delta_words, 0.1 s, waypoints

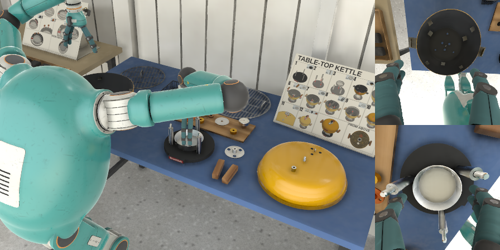R 0 912 1271, 1 100 -1, -11 -1 -99, 123, tips 0 -71 145, 12 70 146, -12 69 147. L -440 676 1547, 0 100 0, 86 0 -51, 126, tips 0 75 145, 12 -74 147, -12 -74 147. Base. Camera 987, 0 57 82, 100 1 0

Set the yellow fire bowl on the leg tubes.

R up 36 tipaway 0 close 1t500499500i500500500m500500500 L right 0 tipaway 0 B500500500
